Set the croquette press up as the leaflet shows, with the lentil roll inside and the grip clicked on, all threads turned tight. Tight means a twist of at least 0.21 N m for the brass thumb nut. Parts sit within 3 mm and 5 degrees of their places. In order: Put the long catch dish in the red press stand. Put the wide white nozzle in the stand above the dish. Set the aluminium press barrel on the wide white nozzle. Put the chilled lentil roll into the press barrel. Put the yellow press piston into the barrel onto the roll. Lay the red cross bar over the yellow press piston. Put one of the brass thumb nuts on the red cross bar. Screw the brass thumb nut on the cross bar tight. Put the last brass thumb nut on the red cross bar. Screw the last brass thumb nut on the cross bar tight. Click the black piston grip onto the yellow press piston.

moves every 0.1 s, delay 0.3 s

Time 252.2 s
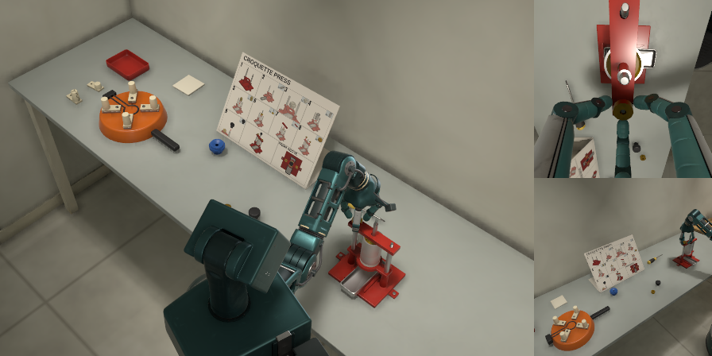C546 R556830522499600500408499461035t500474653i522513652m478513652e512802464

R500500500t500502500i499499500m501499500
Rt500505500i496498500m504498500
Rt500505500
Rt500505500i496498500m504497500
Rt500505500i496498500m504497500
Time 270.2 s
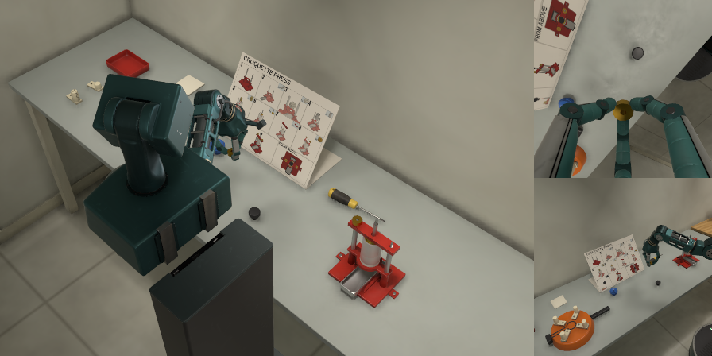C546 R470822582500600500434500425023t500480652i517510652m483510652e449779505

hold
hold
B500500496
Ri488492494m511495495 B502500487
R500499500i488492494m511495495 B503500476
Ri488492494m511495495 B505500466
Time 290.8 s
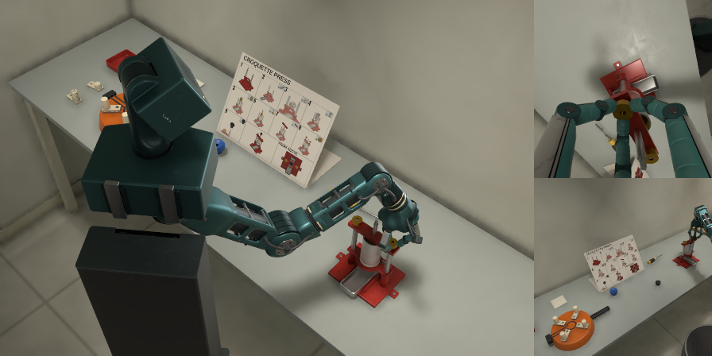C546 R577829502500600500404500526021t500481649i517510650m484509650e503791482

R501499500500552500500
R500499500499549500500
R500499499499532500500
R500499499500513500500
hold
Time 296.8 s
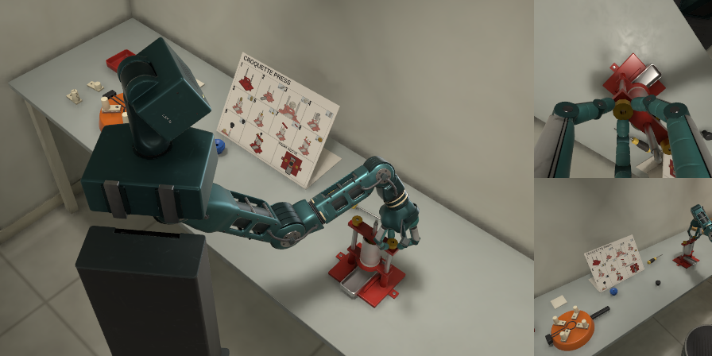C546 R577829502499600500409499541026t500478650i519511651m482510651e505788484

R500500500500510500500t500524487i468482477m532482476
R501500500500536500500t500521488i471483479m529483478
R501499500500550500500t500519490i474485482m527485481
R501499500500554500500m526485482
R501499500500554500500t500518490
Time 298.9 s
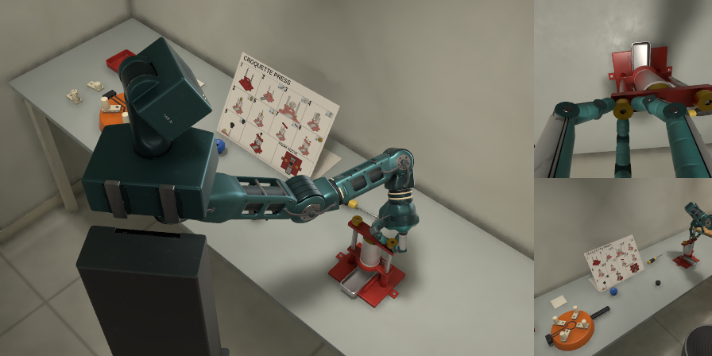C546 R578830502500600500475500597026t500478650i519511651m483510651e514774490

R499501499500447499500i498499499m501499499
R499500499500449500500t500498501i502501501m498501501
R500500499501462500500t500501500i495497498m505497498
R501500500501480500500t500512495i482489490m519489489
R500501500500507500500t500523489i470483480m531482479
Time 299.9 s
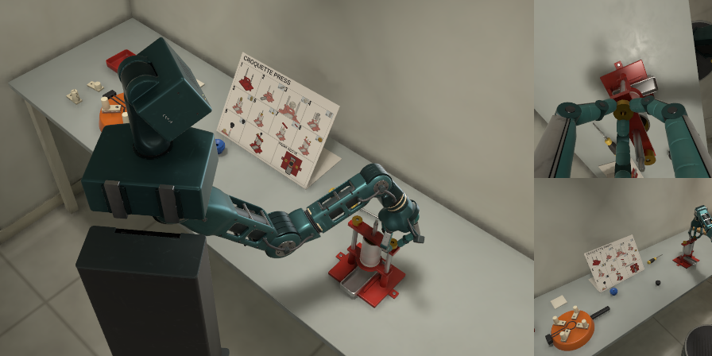C546 R578830502500600500402500520021t500481650i517510650m484509650e502791481

R500500500499553500500t500519490i472484480m529484480
R500499500500551500500t500518490i473485481m527485481
R500499500500539500500t500509496i486492493m514492493
R500499500500519500500t500499500i500500501m500500501
R500499500500493500500i501500500m499500500
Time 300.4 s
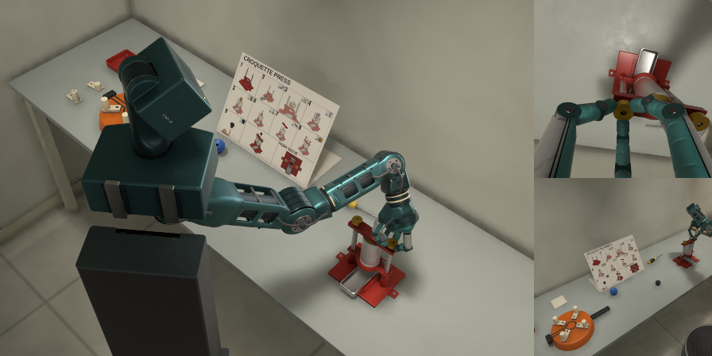C546 R578830502500600500463500593021t500481649i517510650m484509650e512778489

R500500501500468500500
R500501501500453500500
R499501500500448500500
R499500499500447500500
R500500499500446500500
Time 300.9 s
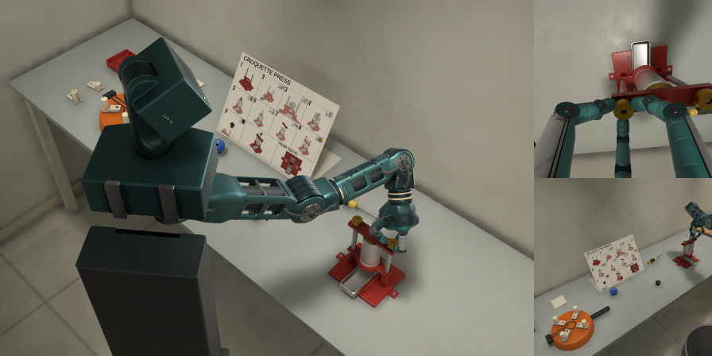C546 R578829502500600500476500597025t500479650i519511651m482510651e514774490

R500500499500447499500
R500500500500449499500i498499499
R500500500500460499500t500505499i490494496m510494496
R500500499500478500500t500515493i478487487m523487486
R500500499500504500500t500523487i468482477m532482476
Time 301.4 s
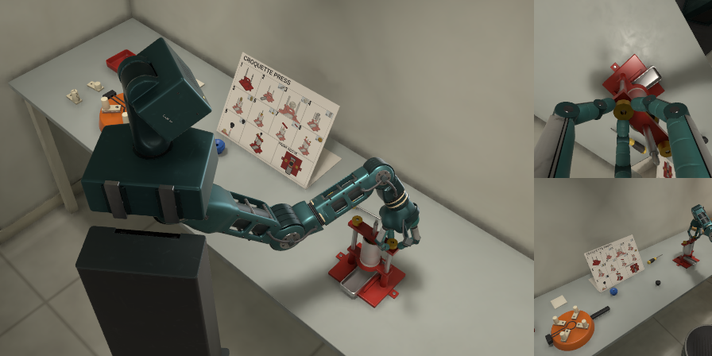C546 R578830502499600500406500535026t500479650i519511651m482510651e503790482

R500500499500531500500i470483478m530482477
R500500499500548500500t500521488i471483479m529483478
R500500499500554500500t500518490i475485483m526485482
R500500499500554500500t500521489i472483480m529483479
R500500499500553500500t500521488i471483479
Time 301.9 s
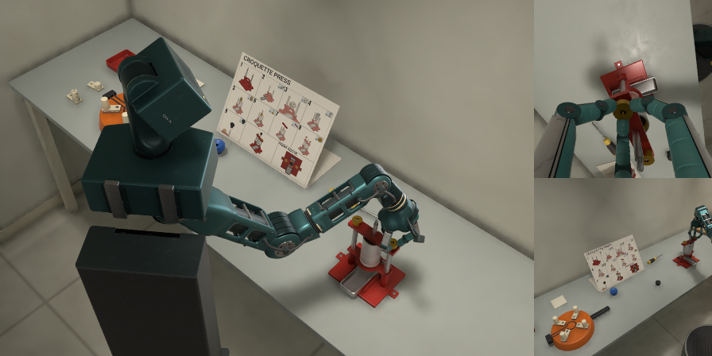C546 R577830502500600500402500518021t500481649i517510650m484509650e502792481

R500500500500553500500
R500500500500552501500
R500499499500540501500t500511495i484491491m516491491
R499499499499521500500t500501500i499500500m500500501
R499500500500496500500t500499500i501500500m499500500
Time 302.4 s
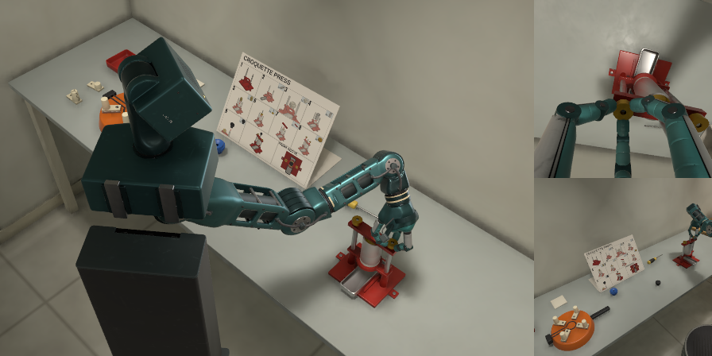C546 R578830502500600500461500592021t500481649i517510650m484509650e511779489

R499500500500470500500
R499501500500454500500
R500501500500448500500
R500500500500446500500
R500500500500446499500
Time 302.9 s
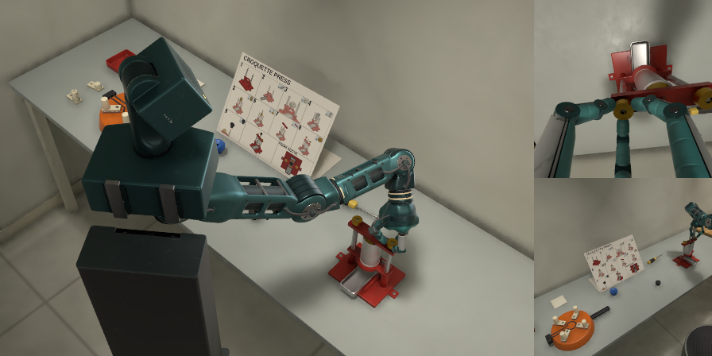C546 R578830502500600500478500598026t500479650i519511651m482510651e514774490

R500500500500447499500i498499499
R499500499500448500500m502499499
R500500499501458500500t500499501i497498499m503498499
R501500500501477499500t500510496i484491492m516491491
R501500500501502499500t500521490i474485483m527484482
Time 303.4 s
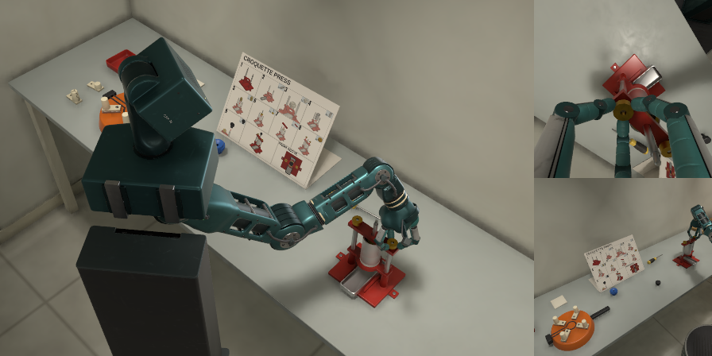C546 R577830502499600499407500537026t500479650i519511651m482510651e503790483

R500500500500528500500t500515493i480488489m522487487
R500500501500546501500i481489489
R500500501500553500500t500515493i480488488m523486486
R500500501500554500500t500517491i477487485m526485483
R500500501499554500500t500519489i475485483m528483481
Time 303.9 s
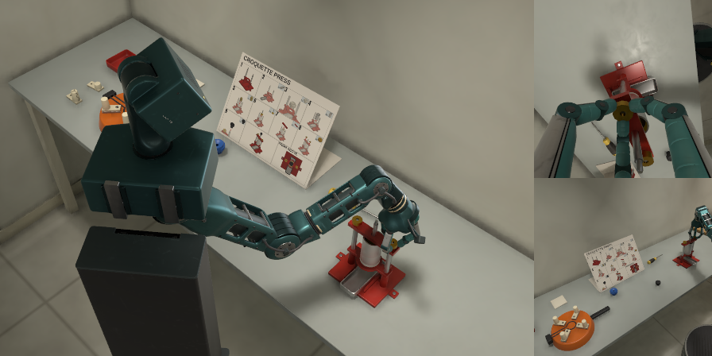C546 R577830502500600500401500517021t500481650i516509650m483510650e502792480

R501500501499554500500t500520489i474485482m529483480
R501499501499553500500m528483480
R501499500500543500500
R501499500500523500500
Rt500519489i475485483m527483481
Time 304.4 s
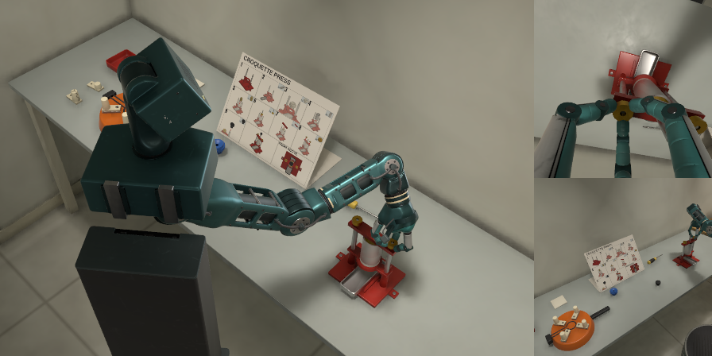C546 R577830502500600500458500591021t500481650i516509650m483510650e511779489

hold
hold
R501499500500501500500t500511495i485491492m516490491
R501499501500499500500t500501500i498499500m502499500
R501499501500481500500t500499500i501500500m499500500
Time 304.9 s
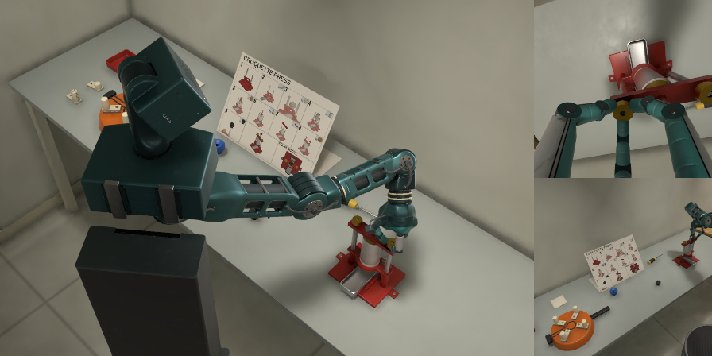C546 R577830502500600500496500600021t500481649i516509650m483510650e517770491

R501500501500461500500
R500500501500450500500
R499501500499447500500t500501499
R499501499500446499500
R500500498500447499500
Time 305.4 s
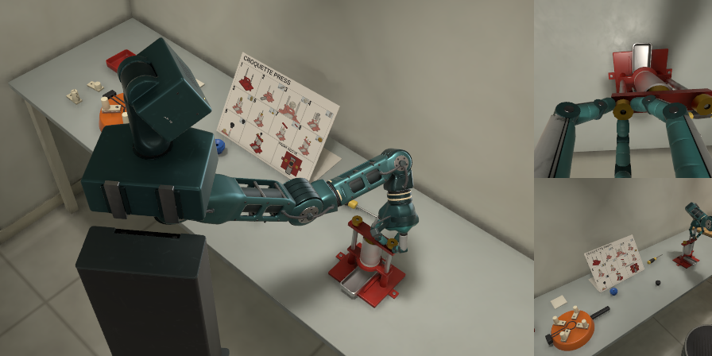C546 R578830502500600501478499598025t500479650i518510651m482510651e513776490

R500500499500448500500t500502499i498499499
R501500499500451500500t500498501i499499500m501499500
R500501500500467500500t500509497i486492493m515491493
Rt500519491i474485483m527484482
R500500499500516500500t500523488i469482478m531482477
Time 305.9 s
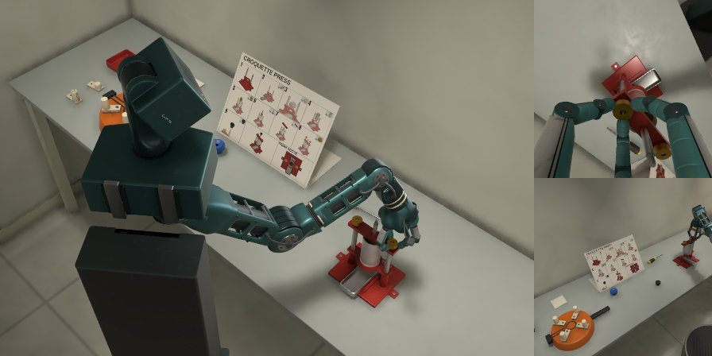C546 R577829502500600500404500528026t500479650i518511650m482510651e503791482

R500500499500540500500t500516491i474485483m525486483
R499500499500551500500t500512494i480488488m520489488
R499500499500553500500t500513493i477487486m522487486
R499500500500554500500t500516491i474485483m525486483
R499500500499554500500t500519489i472484480m528484480
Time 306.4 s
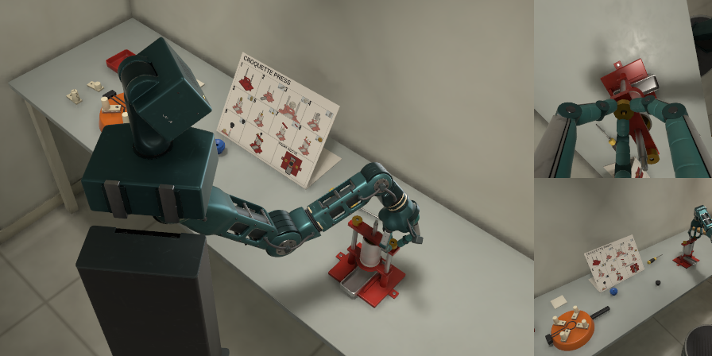C546 R578830502500600500404500526021t500482649i517510650m484509650e503791482

R499500500500552500500
R499500500500549500500t500515492i477487485m523487485
R499499500500533500500t500506498i490495496m509495496
Rt500499500i500500501m499500500
R500500501500485501500t500499500i501500500
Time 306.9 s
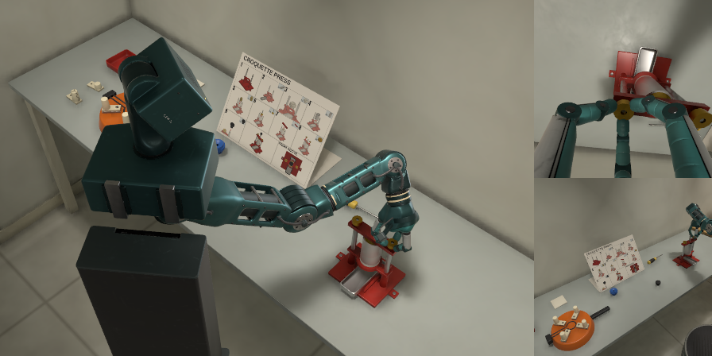C546 R578830502500600500468500595021t500482649i517510650m484509650e513777489

R500501501500462501500
R499501501500450500500
R499500500500447499500
R500500499500446499500
R501500499500446499500
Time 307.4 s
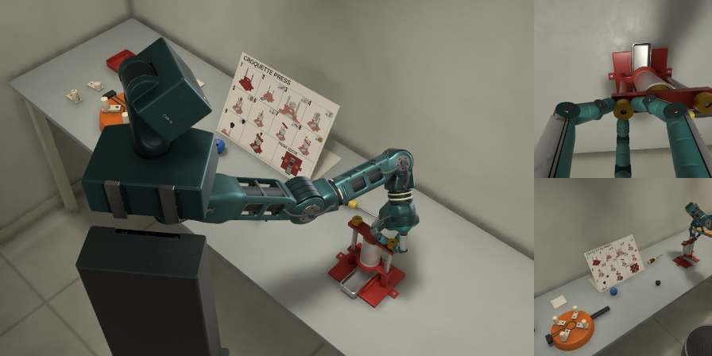C546 R578830502499600500480500598025t500480650i519511651m482510651e514775490

R500500500500447499500t500502499i499499499
R499500500500451500500t500496502i503502502m498501502
R500500499500466500500t500504499i492495497m509495496
R500500499501485500500t500515493i478488488m522487487
R500500499501512500500t500525486i468481477m532481476
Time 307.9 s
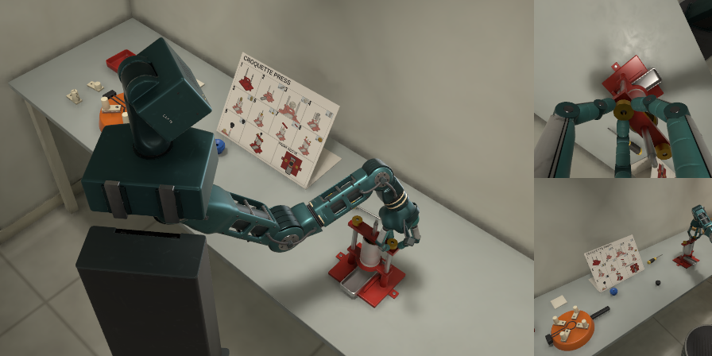C546 R578830502500600500405500530026t500479650i519511650m482510651e503791482

R501500500500537500500t500522488i471483479m529483478
R501499500500551500500t500516493i479488487m522487486
R501499500500554500500t500516492i479488487
R501499500499554500500t500519490i476486484m524486483
R501499500499554500500t500521489i474485482m526485481
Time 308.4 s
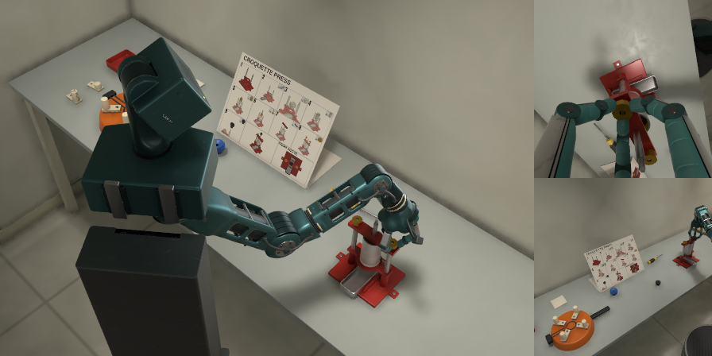C546 R577830502499600500403499524021t500481650i516509650m485509650e502791481

R501499499499553500500m526485482
R501499499500551500500t500517491i478487486m522487485
R500499499500536500500t500507497i490494495m510494495
Rt500499500i500500501m500500501
R500499499500488501500t500499500i501500500m499500500
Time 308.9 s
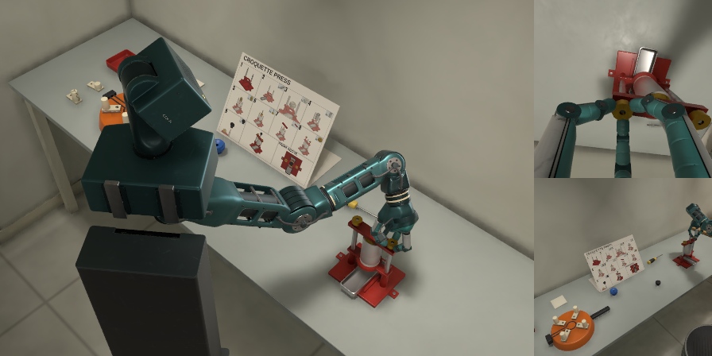C546 R577830502500600500457500590021t500480650i516510650m485509650e512777489

R500500499500465501500t500499500
R500501500500451500500m500500499
R499500500500447500500
R499500499500447500500
R499500499500447500500
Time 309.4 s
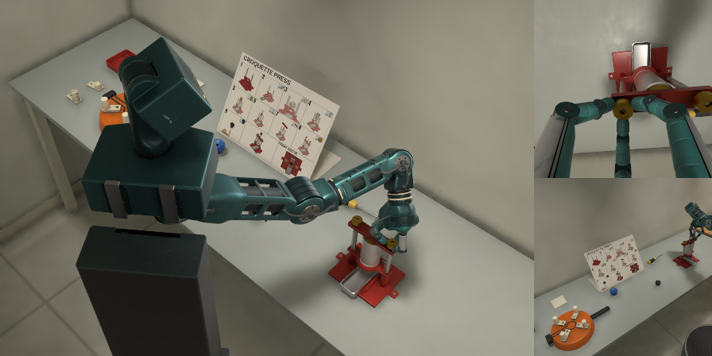C546 R578830502500600500473499596026t500478650i519511651m483510651e514775490

R500500499500447499500i498499499
R500500499500449499500t500497502i501500501m499501501
R500501499500464499500t500508497i487493494m512493494
R500501499500483500500t500519491i475486485m525485484
R500501500500510501500t500525486i469482477m532481476
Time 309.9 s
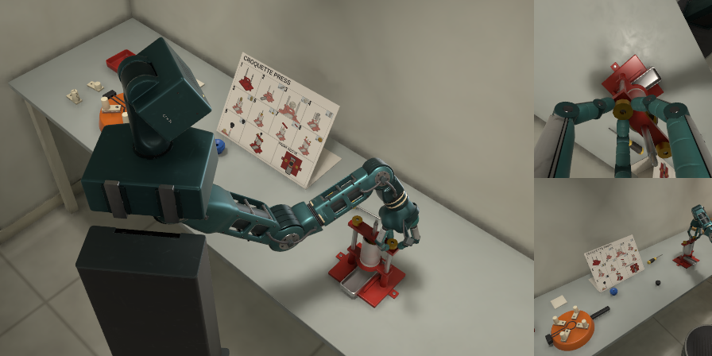C546 R578830502500600500405500532026t500478650i519511651m482510651e503790482

R500500500501535501500t500521488i471483479m530482478
R500500500500550500500t500519489i472484480m529484479
R500500500500554500500t500517491i474485483m526485483
R500500500500554500500t500518490i473485481m527484481
R500500500500553500500
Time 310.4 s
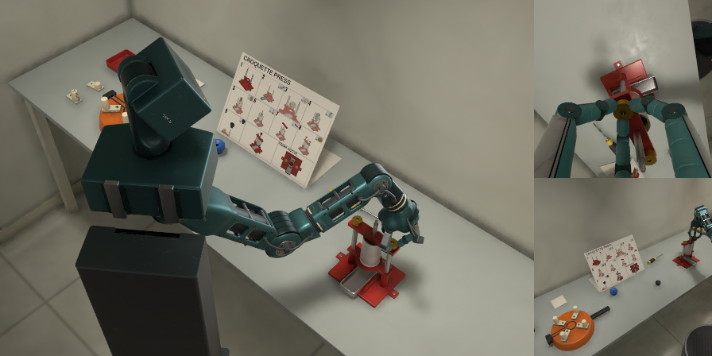C546 R577830502500600500402500522021t500481650i517510650m484509650e502791481

R500500500499553500500
R500499500499551500500
R500499500499536500500
R500499499500516500500
Rt500515493i477487485m524487485
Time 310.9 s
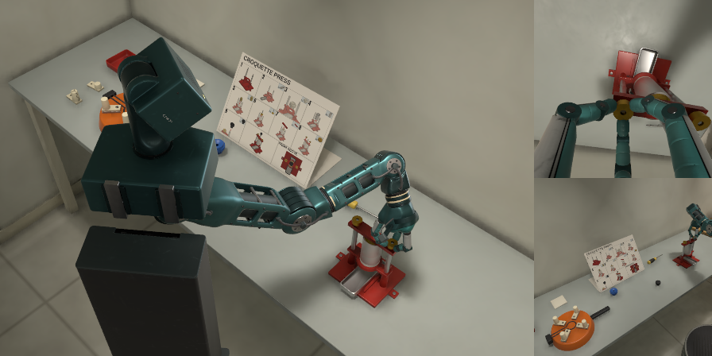C546 R578830502500600501455499589021t500481649i517510650m484509650e512778489

Rt500511495i481489489m519489489
Rt500510495i483490490m518490490
R500499500500501500500t500505498i492495496m508495496
Rt500500499i499500500m501500500
R500500500500487500500t500499500i501500500m499500500
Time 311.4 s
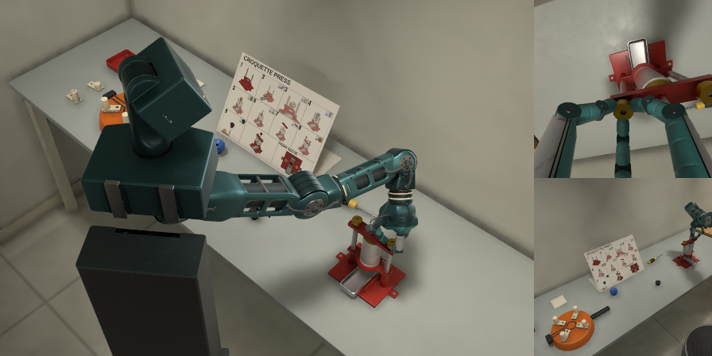C546 R578830502500600500496500600022t500481650i517510650m483510651e517769491

R500500500500466500500
R499501500500452500500
R499501500500447500500
R500500500500447500500t500501499
R500500500500447500500
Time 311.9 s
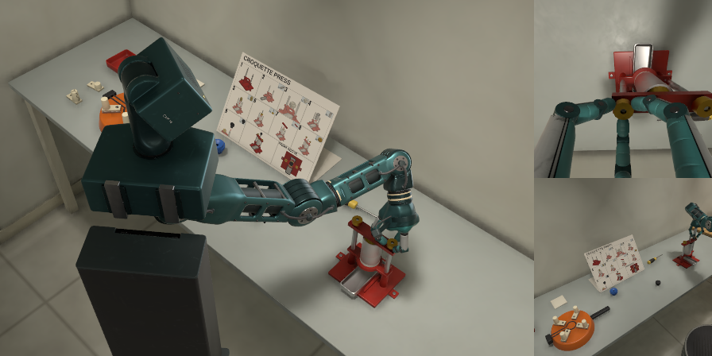C546 R578830502500600500466500594026t500479650i519511651m482510651e514775490

R499501499500447499500
R500500499500449499500t500497501i503502501m497501501
R500500499500462499500t500503500i492495497m508495497
R500500500500480500500t500513495i480488490m520488489
R500501500500507501500t500523488i470483479m531482478
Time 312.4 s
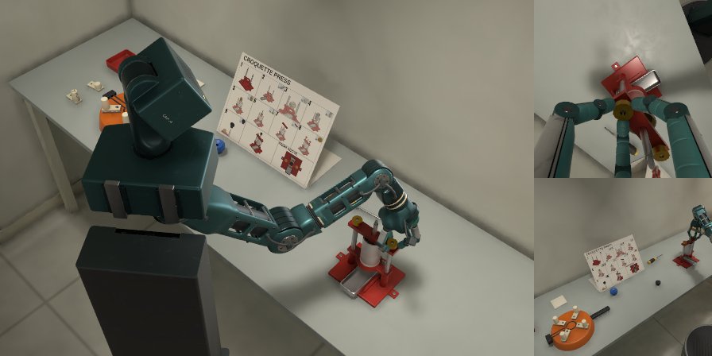C546 R577830502500600500403500525026t500479650i519511651m482511651e503790482

R500500500501534500500t500522488i470483478m531482477
R499500499500549500500t500515492i476486485m524486484
R499500499500553500500t500512494i479488487m520488487
R499500500500553500500t500514492i477487485m523487485
R500500500500554500500t500517491i475486483m525486483
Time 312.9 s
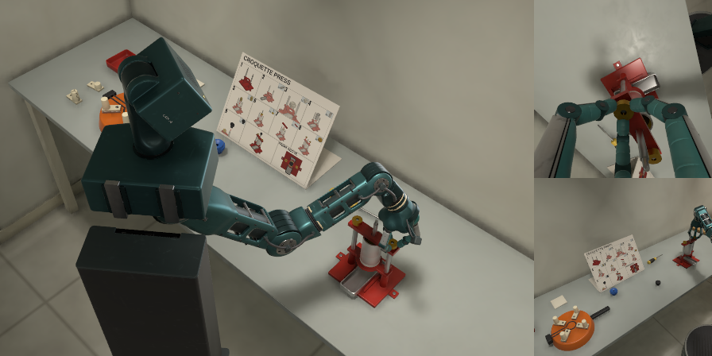C546 R578830502500600500405500530021t500482650i517510650m484509650e502792481

R500500500499553500500i474485482m526485482
R500500500499551500500i474485483
R500499500500539500500t500508496i487492493m513493493
R500499500500520500500t500499500i500500501m500500501
R500500500500493500500i501500500m499500500
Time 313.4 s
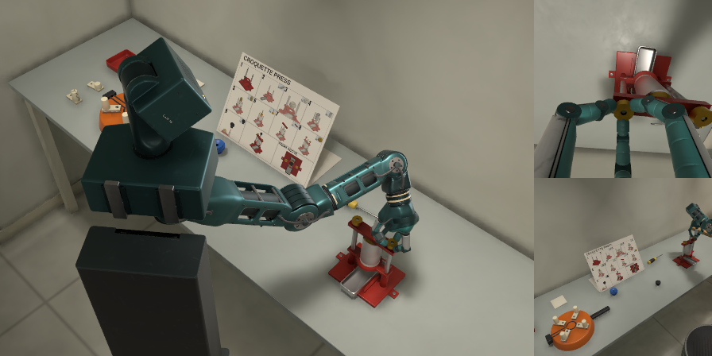C546 R578830502500600500471500596021t500481649i517510650m484509650e512778489

R500500501500468500500t500499500
R499501501500453500500m500500499
R499501500500447500500
R500500499500446500500
R500500499500446500500t500502499
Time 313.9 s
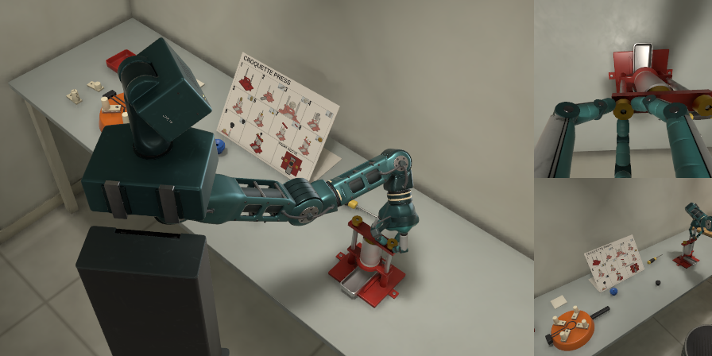C546 R578830502500600500468500595026t500479650i519511651m482510651e514774490

R500500500500447499500
R500500499500448499500
R500500499500460499500t500499501i496498499m504498499
R500500500501479500500t500510496i482490491m518490491
R500500500501504500500t500520490i473484482m528484481
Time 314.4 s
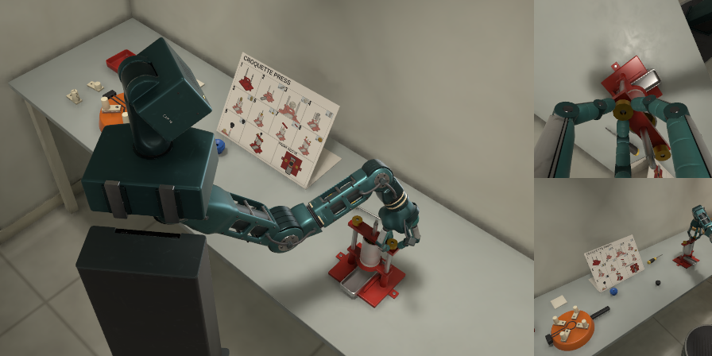C546 R577830502500600500404500526026t500479650i519511651m482511651e503790483

R500500500500531500500t500515493i479488488m522488487
R500500500500548500500
R500500500500553500500t500515493i479488487m523487486
R500500501500554500500t500518491i476486484m526485483
R500500501499554500500t500520489i473484481m528483480
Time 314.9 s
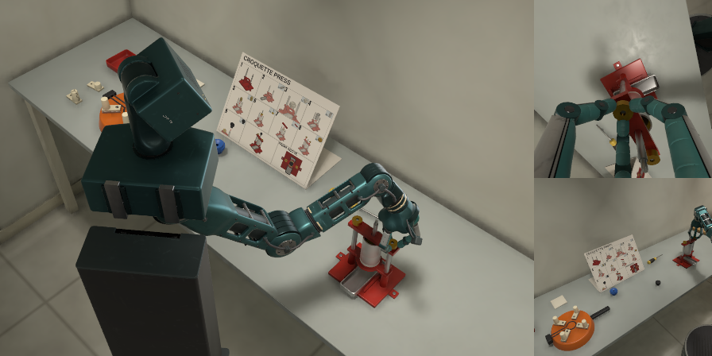C546 R577830502500600500404500528022t500481650i516509650m483510650e502792481

R500500501499553500500t500521488i472484479m529483478
R500499501500552501500i472484480m529483479
R500499500500541501500t500511495i485491492m516491491
R501499500499522500500t500500501i500500501m501500500
R501499500500496500500t500499500i501500500m499500500
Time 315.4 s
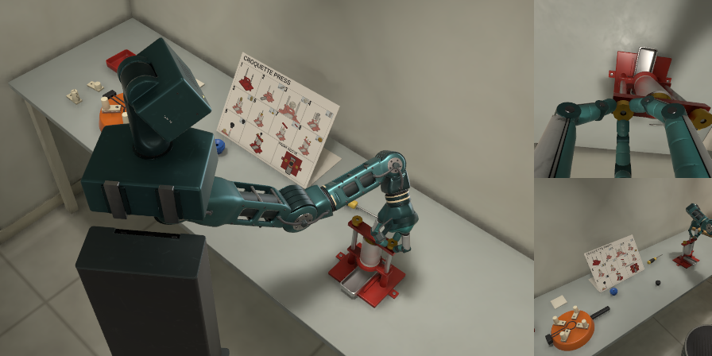C546 R577830502501600500469500595021t500481649i516509650m484509650e511779489

R500500501500470500500
R500501501500454500500t500500499
R499501500500448500500
R499500499500447500500
R500500499500447500500
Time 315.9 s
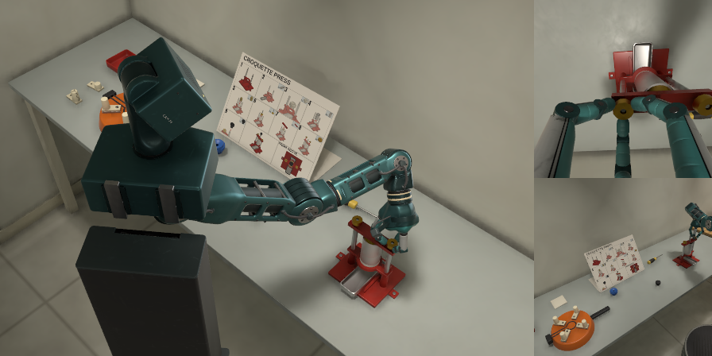C546 R578830502500600500478500597025t500479650i519511651m482510651e514774490

R500500499500447500500t500502499i498499499
R500500499500448500500
R500500499500458499500t500504500i492495497m508495497
R500500499500477499500t500513494i479488488m522487487
R500500499500502500500t500523488i468482477m532482477
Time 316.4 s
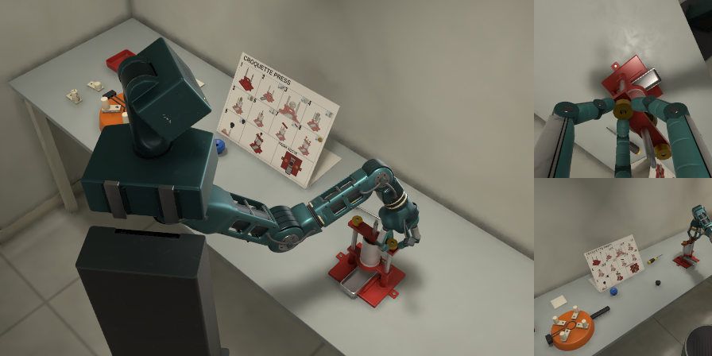C546 R577830502499600500407499537026t500478650i519511651m482510651e503790483

R501501500500528501500i470483478
R501500500500547501500i471483479m529483478
R501500500500554500500t500521488i472484480m528484480
R501500500500555500500i473484481m527484480
R501500499500554500500t500520489i473484481m527484481
